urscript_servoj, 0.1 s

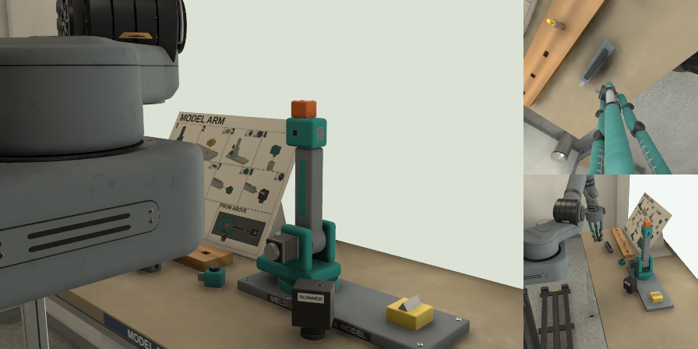R joints -37 -32 54 96 -19 28 77, 359 490 82, 12 7 -99, -6 -100 -8, 29. Torso joints 861. Base. Camera -135 -424 373, 69 70 -19, 71 -71 -1
servoj([-0.6509, -0.5626, 0.9404, 1.6822, -0.3314, 0.4832, 1.3417])
rq_move(198)
set_torso([0.861])
set_base([0.000, 0.000, 0.0000])

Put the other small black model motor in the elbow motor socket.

servoj([-0.5830, -0.5903, 0.8093, 1.8448, -0.3521, 0.4638, 1.3925])
rq_move(205)
set_base([0.000, 0.000, 0.0001])
